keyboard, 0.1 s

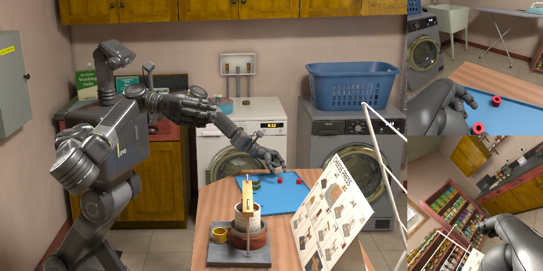R 1 349 1280, 97 16 16, 17 -4 -98, 96, tips 15 -12 123, 21 106 124, 4 106 125, -13 107 122, -28 104 102. L 304 818 1883, 43 78 -46, -73 0 -68, 26, tips 15 -18 124, 16 -75 126, 6 -44 75, -10 -40 66, -21 -39 60. Base. Camera 874, -1 32 95, 100 3 0

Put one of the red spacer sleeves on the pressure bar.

L> s1
